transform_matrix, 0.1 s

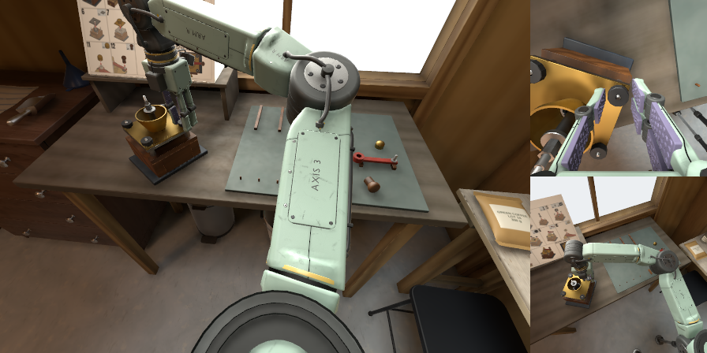R 715 291 134, 0 0 -100, -31 -95 0, 34. Base. Camera 234 10 486, 66 9 -75, 13 -99 0
matrix: 0.949 -0.314 -0.003 0.715 -0.314 -0.949 0.001 0.291 -0.003 0.000 -1.000 0.134; gripper: 0.034
base: 0.000 0.000 0.000

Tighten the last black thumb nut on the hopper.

matrix: 0.987 0.159 -0.003 0.715 0.159 -0.987 -0.001 0.291 -0.003 0.000 -1.000 0.134
